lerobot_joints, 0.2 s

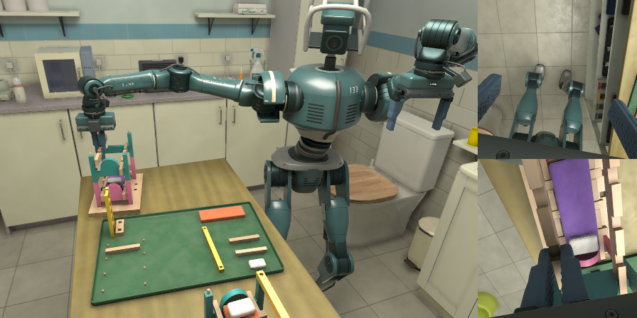R joints 60 109 -67 51 -79 91 -61, 139 -787 195, 1 0 -100, -10 100 0, 9. L joints 135 12 -112 67 -46 98 -131, 477 62 406, 0 0 -100, 0 -100 0, 110. Torso joints 411. Base. Camera 1202 -458 691, -88 11 -45, 11 99 4
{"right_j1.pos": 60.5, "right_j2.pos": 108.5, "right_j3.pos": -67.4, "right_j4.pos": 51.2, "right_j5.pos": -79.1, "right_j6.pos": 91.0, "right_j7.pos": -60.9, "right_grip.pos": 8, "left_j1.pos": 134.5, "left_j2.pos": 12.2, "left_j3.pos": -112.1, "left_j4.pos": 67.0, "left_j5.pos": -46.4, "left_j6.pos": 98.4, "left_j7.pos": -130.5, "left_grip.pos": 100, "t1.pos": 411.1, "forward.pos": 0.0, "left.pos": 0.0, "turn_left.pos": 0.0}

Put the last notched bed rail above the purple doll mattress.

{"right_j1.pos": 60.9, "right_j2.pos": 108.5, "right_j3.pos": -69.4, "right_j4.pos": 51.6, "right_j5.pos": -78.2, "right_j6.pos": 89.7, "right_j7.pos": -60.4, "right_grip.pos": 0, "left_j1.pos": 134.5, "left_j2.pos": 12.2, "left_j3.pos": -112.1, "left_j4.pos": 67.0, "left_j5.pos": -46.4, "left_j6.pos": 98.4, "left_j7.pos": -130.5, "left_grip.pos": 100, "t1.pos": 411.2, "forward.pos": 0.1, "left.pos": 0.0, "turn_left.pos": 0.0}
